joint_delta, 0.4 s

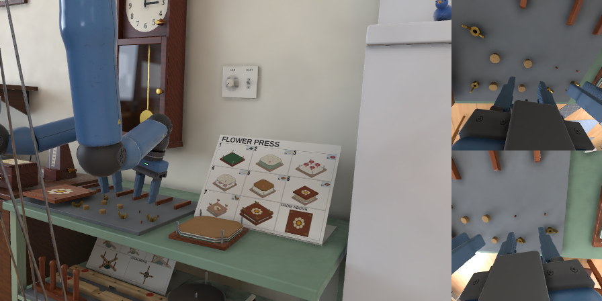R joints -17 3 102 12 -102 17, 435 -61 819, -1 20 -98, 5 -98 -20, 47. L joints -15 1 105 12 -102 21, 429 75 821, 1 -21 -98, 5 -98 21, 47. Torso joints 687. Base. Camera -422 -801 1105, 87 47 -12, 48 -88 5

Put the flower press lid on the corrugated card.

R366556433492535636500 L659477526501460337500 B500500500
